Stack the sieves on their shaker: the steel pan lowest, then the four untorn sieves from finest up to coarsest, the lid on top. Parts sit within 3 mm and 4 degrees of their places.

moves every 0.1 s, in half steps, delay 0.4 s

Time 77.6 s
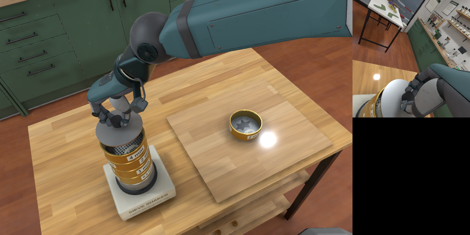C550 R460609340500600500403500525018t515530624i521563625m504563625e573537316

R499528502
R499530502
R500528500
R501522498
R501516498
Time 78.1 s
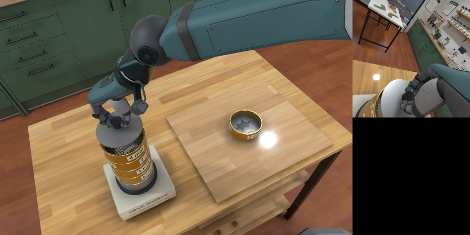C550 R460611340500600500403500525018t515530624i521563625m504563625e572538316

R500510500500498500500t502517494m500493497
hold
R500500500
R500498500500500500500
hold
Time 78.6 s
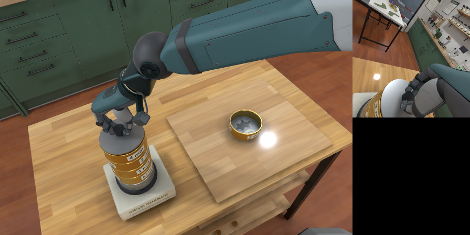C550 R460617340500600500403500525018t515530624i521563625m504563625e571541316

R500500500t501513496i499492497m501495498
Rt500505499i500497499m500498499
R500502500t500499500i500501500m500501500
R500500500t500497500i500503500m500503500
R502498501t500496500i500505500m500505500
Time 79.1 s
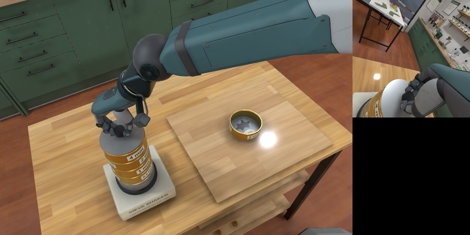C550 R459618340500600500403500524018t516530624i521563625m504563625e571542316

Rt500483500i500518500m500516500
R502496501m500515500
R503488499t500489500i500511500m500512500
R503476499
R503458499
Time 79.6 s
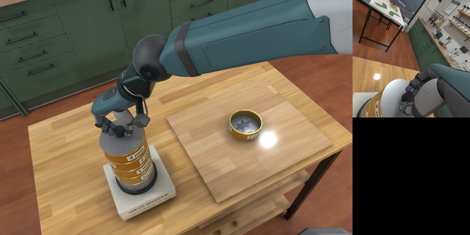C550 R459618340500600500403500524025t515526624i521566625m504566625e571542316

R508442498
R528426494
R550422490
R564438487
R565462485
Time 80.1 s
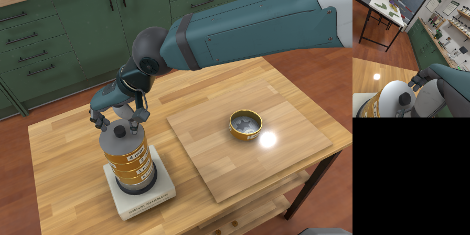C550 R460613340500600500403500524056t515511624i521582625m504582625e572539316

R554482487
R537492491
R519498496
hold
hold
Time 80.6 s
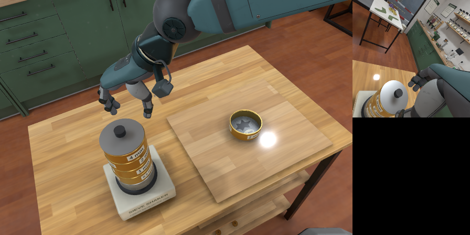C550 R472597337499600500403499524056t515511624i521582625m504582625e583521313

hold
hold
hold
hold
hold
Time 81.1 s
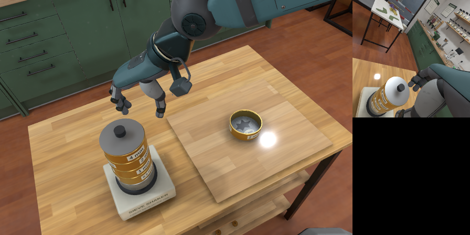C550 R477596336500600500403500524056t515511624i521582625m504582625e587516312

hold
hold
hold
hold
hold
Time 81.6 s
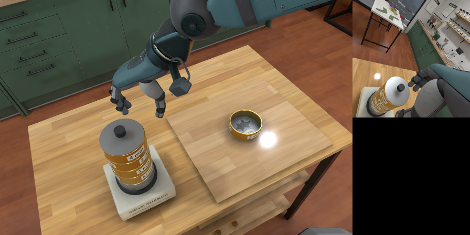C550 R477597336500600500403500524056t515511624i521582625m504582625e587516312

hold
hold
hold
hold
hold
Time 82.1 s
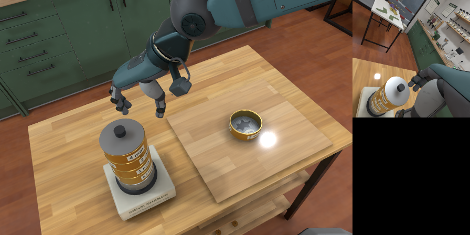C550 R477597336500600500403500524056t515511624i521582625m504582625e587516312

done
